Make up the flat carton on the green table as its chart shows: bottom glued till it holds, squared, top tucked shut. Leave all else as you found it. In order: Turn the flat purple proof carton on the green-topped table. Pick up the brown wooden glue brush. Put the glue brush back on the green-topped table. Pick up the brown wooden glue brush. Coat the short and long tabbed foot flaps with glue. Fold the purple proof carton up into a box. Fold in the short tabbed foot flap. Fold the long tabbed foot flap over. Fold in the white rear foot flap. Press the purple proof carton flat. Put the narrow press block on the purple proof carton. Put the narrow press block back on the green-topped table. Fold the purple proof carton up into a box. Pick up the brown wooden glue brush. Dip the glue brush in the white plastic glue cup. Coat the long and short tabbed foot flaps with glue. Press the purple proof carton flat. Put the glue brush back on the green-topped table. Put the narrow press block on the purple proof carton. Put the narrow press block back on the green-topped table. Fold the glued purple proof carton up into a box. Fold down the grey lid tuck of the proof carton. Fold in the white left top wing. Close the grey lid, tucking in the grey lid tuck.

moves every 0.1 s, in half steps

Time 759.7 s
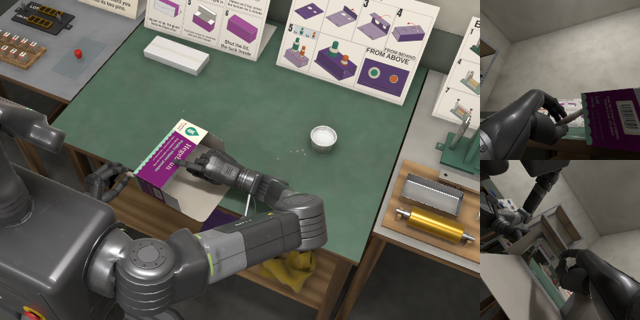C554 R479783446434554552438422502000t532578595i529610621m505540564r490538559l478537554e538722371 L432787444568518571525585454008t515465624i524442625m506441625r490458556l478458551e340764419

hold
hold
hold
L490506511
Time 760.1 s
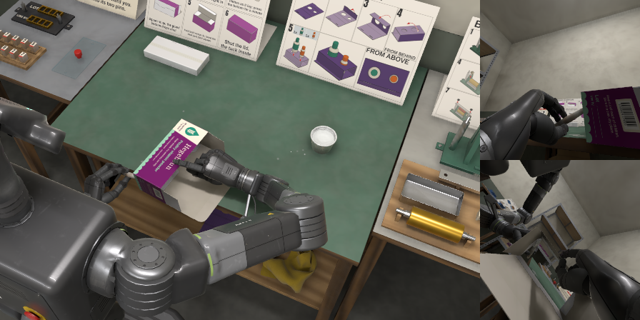C554 R479783446434554552438422502000t532578595i529610621m505540564r490538559l478537554e538722371 L432788444568518571525585454008t516465624i524442625m506441625r490458556l478458551e340764418

Ri499482504 L480512523
L473516533
L473516533
L473516531
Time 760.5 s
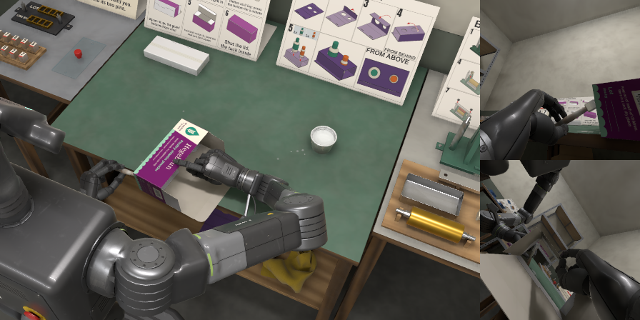C554 R479783446434554552438422502000t532578595i529610621m505540564r490538559l478537554e538722371 L427791449568518571525585454008t516465624i524442625m506441625r490458556l478458551e338763419

L475516527
L483510519
hold
hold
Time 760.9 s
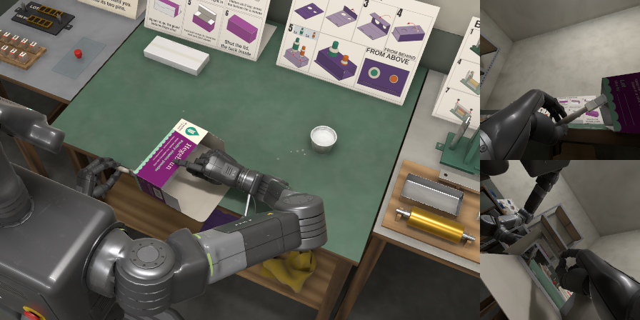C554 R479783446434554552438422502000t532578595i529610621m505540564r490538559l478537554e538722371 L424792452568518571525585454008t516465624i524442625m506441625r490458556l478458551e336761420

Ri500482505
hold
hold
L504490494e503498505
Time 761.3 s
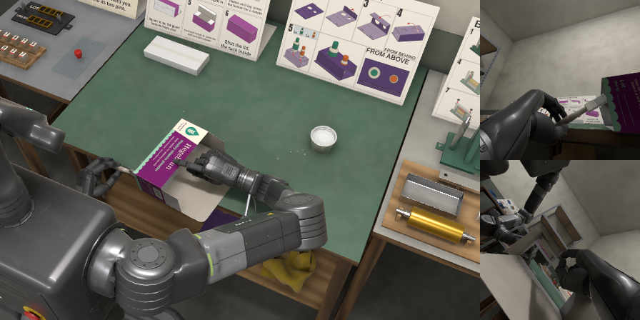C554 R479783446434554552438422502000t532578595i529610621m505540564r490538559l478537554e538722371 L424792452568518571525585454008t516465624i524442625m506441625r490458556l478458551e336761420

L509480487
L511474481
L509476482
L506480488
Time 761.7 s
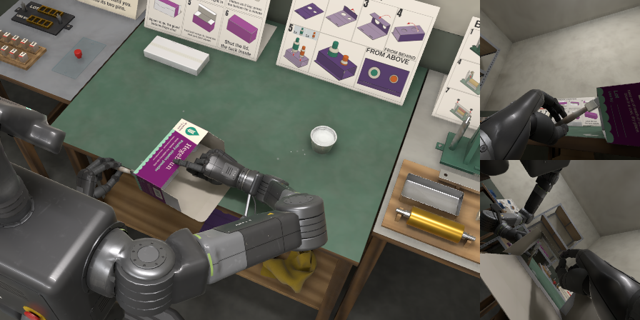C554 R479783446434554552438422502000t532578595i529610621m505540564r490538559l478537554e538722371 L426788449568518571525585454008t516465624i524442625m506441625r490458556l478458551e336761421

L503484496
L501488502
L499488503
L499488503
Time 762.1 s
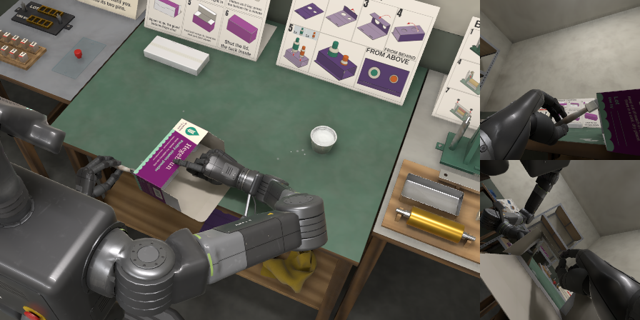C554 R479783446434554552438422502000t532578595i529610621m505540564r490538559l478537554e538722371 L426786448568518571525585454008t515465624i524442625m506441625r490458556l478458551e335760421

L501488502
L502492499
Ri501482504 L504496498
L505500497
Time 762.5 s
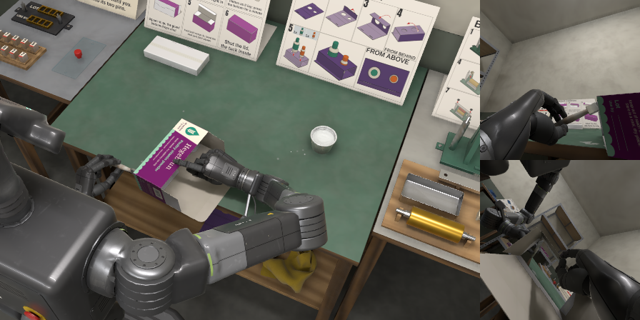C554 R479783446434554552438422502000t532578595i529610621m505540564r490538559l478537554e538722371 L426784448568518571525585454009t515465624i524442625m506441625r490458556l478458551e335760421

L507500497
Ri500482504 L507500497
L505498497
L505500497
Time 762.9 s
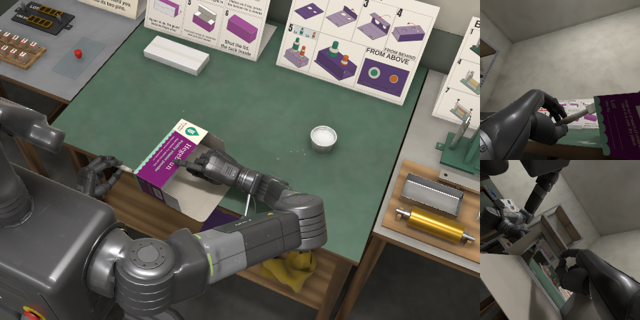C554 R479783446434554552438422502000t532578595i529610621m505540564r490538559l478537554e538722371 L427784448568518571525585455009t515465624i524442625m506441625r490458556l478458551e336761421

L505500497
L507500497
L507498497
L507498497
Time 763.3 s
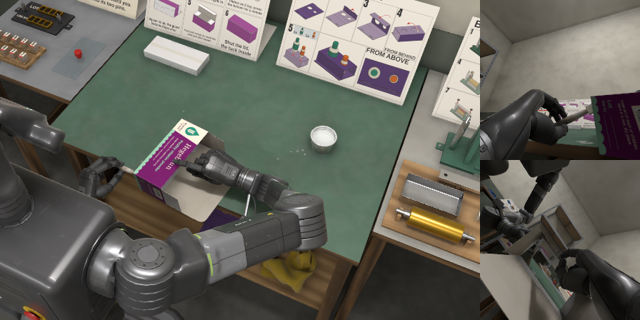C554 R479783446434554552438422502000t532578595i529610621m505540564r490538559l478537554e538722371 L428784447568518571525585454009t515465624i524442625m506441625r490458556l478458551e336761420

L505498497
L505500497
L506500499
L508500498
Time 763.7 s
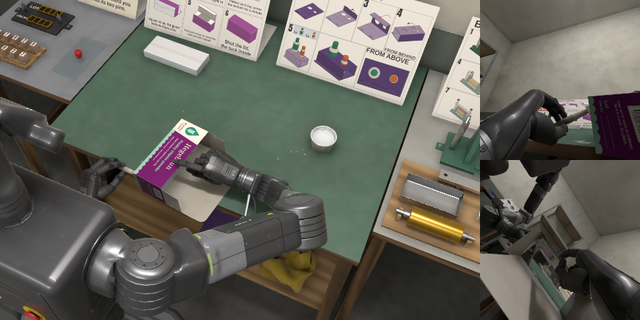C554 R479783446434554552438422502000t532578595i529610621m505540564r490538559l478537554e538722371 L429784446568518571525585454009t515465624i524442625m506441625r490458556l478458551e337762420

Ri499482505 L505498497
L505498497
L505498497
L507500497
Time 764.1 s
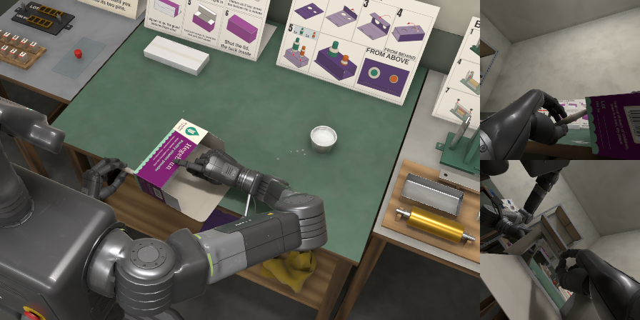C554 R479783446434554552438422502000t532578595i528610621m505540564r490538559l478537554e538722371 L431784445568518571525585454009t515465624i524442625m506441625r490458556l478458551e338763420

L505500497
L505500497
L505498497
L507498497
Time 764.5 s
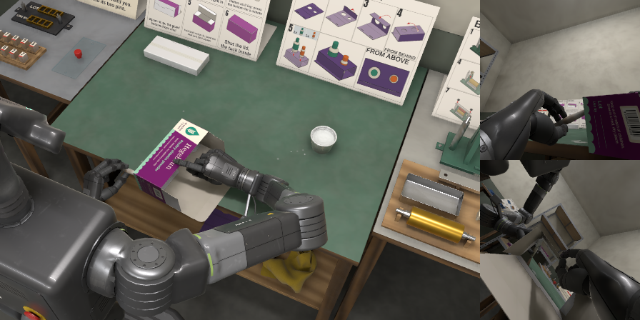C554 R479783446434554552438422502000t532578595i528610621m505540564r490538559l478537554e538722371 L432784445568518571525585454009t515465624i524442625m506441625r490458556l478458551e339763420

L505500497
L504506498
L502512499
Ri500482504 L503516501
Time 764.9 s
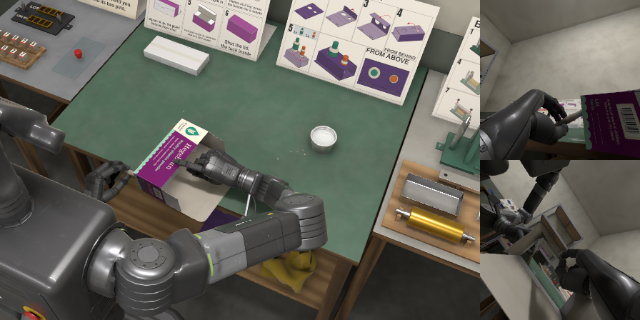C554 R479783446434554552438422502000t532578595i528610621m505540564r490538559l478537554e538722371 L432786444568518571525585454009t515465624i524442625m506441625r490458556l478458551e340764419

L499516503
L491510513
Ri501482505 L480504523e489488514
L473500533
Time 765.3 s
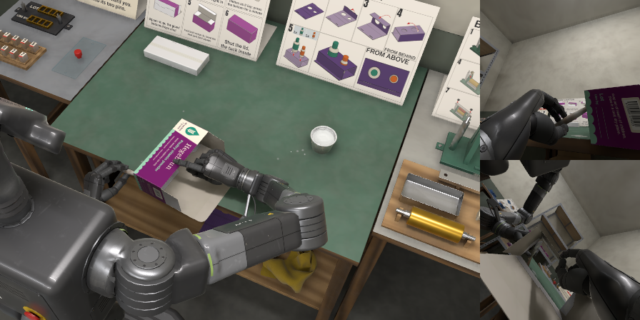C554 R479783446434554552438422502000t532578595i529610621m505540564r490538559l478537554e538722371 L430788447568518571525585454008t515465624i524442625m506441625r490458556l478458551e340764419

L473498531
L482496522
L492492511
L499488503
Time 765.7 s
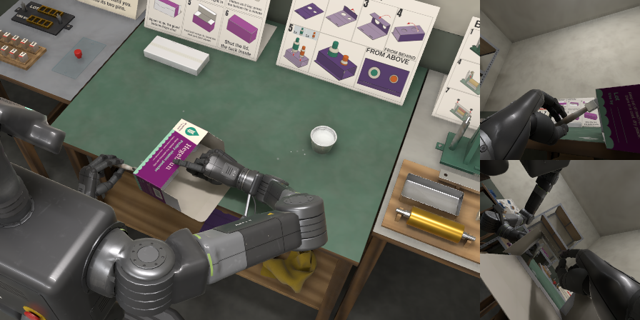C554 R479783446434554552438422502000t532578595i529610621m505540564r490538559l478537554e538722371 L427787450568518571525585454008t515465624i524442625m506441625r490458556l478458551e337761422

L500488500
L498488501
Ri499481504 L499488503
L503490501
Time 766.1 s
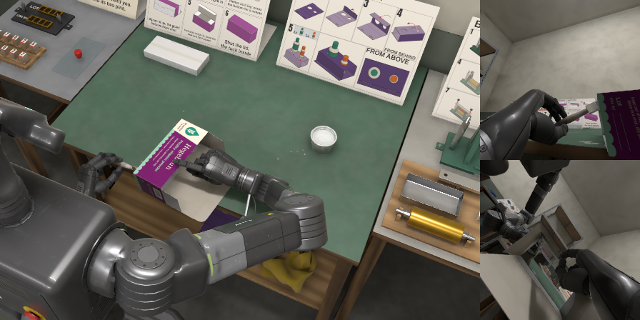C554 R479783446434554552438422502000t532578595i529610621m505540564r490538559l478537554e538722371 L427785450568518571525585454009t515465624i524442625m506441625r490458556l478458551e336760422

L505496497t503489496i499504499m500507497
hold
L505500497
L505498497
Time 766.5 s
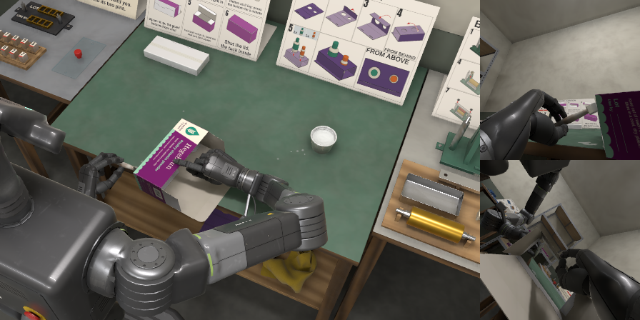C554 R479783446434554552438422502000t532578595i528609621m505540564r490538559l478537554e538722371 L428784450568518571525585454009t515465624i524442625m506441625r490458556l478458551e336760422

L507498497
L507500497
Ri501483504 L507500497
L505500497
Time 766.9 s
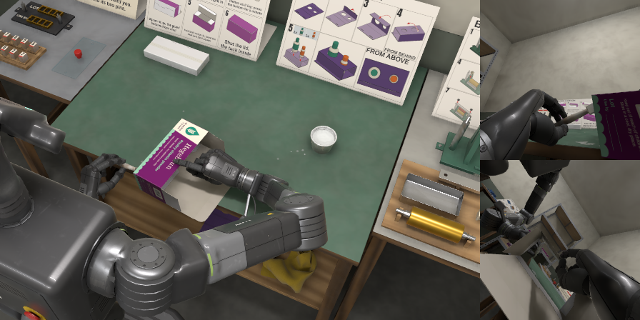C554 R479783446434554552438422502000t532578595i529609621m505540564r490538559l478537554e538722371 L429784449568518571525586455009t515465624i524442625m506441625r490458556l478458551e337761422

L505498497
L505498497
L507498497
L507500497
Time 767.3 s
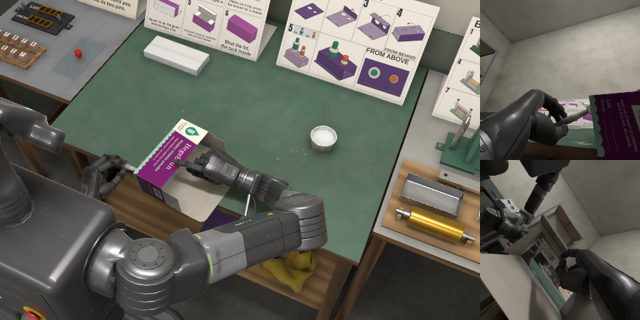C554 R479783446434554552438422502000t532578595i529610621m505540564r490538559l478537554e538722371 L430784448568518571525585454009t515465624i524442625m506441625r490458556l478458551e338762421

L507500497
L505500497
Ri500483505 L505498497
L505500497
